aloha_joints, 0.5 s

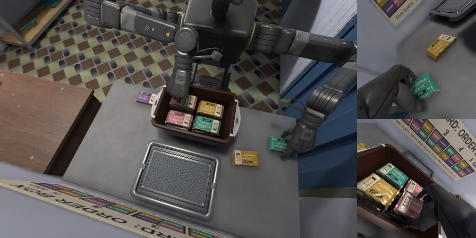R joints 146 30 -100 122 89 -82 92, 455 -54 122, -6 -2 -100, 100 1 -6, 34, tips 15 13 125, 15 79 125, 6 45 63, -10 43 56, -22 41 51. L joints 138 83 -112 119 75 -68 40, 502 374 23, -6 0 -100, -100 -1 6, 46, tips 15 -5 124, 15 -88 126, 7 -44 74, -10 -40 66, -21 -39 60. Torso joints 101. Base. Camera 782 39 666, -40 -15 -90, -27 96 -4
[2.400, 1.449, -1.963, 2.080, 1.317, -1.181, 0.692, 0.48, 0.015, -0.005, 0.124, 0.015, -0.088, 0.126, 0.007, -0.044, 0.074, -0.010, -0.040, 0.066, -0.021, -0.039, 0.060, 2.551, 0.517, -1.741, 2.136, 1.561, -1.430, 1.600, 0.36, 0.015, 0.013, 0.125, 0.015, 0.079, 0.125, 0.006, 0.045, 0.063, -0.010, 0.043, 0.056, -0.022, 0.041, 0.051, 0.101, 0.000, 0.000, 0.000]

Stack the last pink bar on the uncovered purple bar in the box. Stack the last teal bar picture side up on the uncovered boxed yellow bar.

[2.396, 1.451, -1.964, 2.081, 1.313, -1.177, 0.693, 0.22, 0.015, -0.018, 0.125, 0.015, -0.076, 0.126, 0.007, -0.044, 0.074, -0.010, -0.040, 0.065, -0.021, -0.039, 0.059, 2.554, 0.518, -1.737, 2.129, 1.567, -1.434, 1.591, 0.38, 0.015, 0.011, 0.125, 0.015, 0.081, 0.125, 0.006, 0.045, 0.063, -0.010, 0.043, 0.055, -0.021, 0.040, 0.052, 0.101, 0.000, 0.000, 0.000]
